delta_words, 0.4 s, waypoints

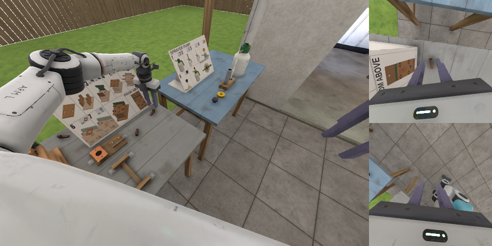R 340 238 132, 0 100 0, 2 0 -100, 40. L -191 508 544, 0 100 0, 92 -1 -40, 38. Base. Head 17 52. Camera 565, 0 78 62, 100 0 0

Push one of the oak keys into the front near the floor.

R right 0 L down 42 tipleft 1 B500500500 E500500
